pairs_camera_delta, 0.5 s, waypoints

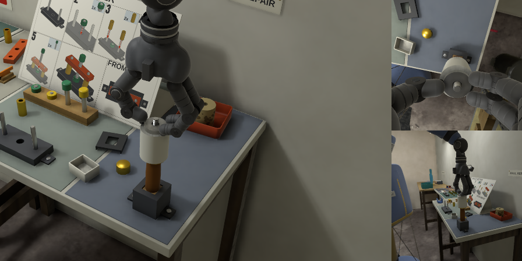R -74 -11 897, -9 79 61, 94 27 -21, 30, tips 0 -28 158, 15 25 160, -15 25 161. Base. Camera 756, 9 -79 -61

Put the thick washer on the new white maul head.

position x=+0 y=-6 z=-4 grip=+7 thumb thumb_x=+0 thumb_y=-4 thumb_z=+0 index index_x=+0 index_y=+4 index_z=+0 middle middle_x=+0 middle_y=+4 middle_z=+0
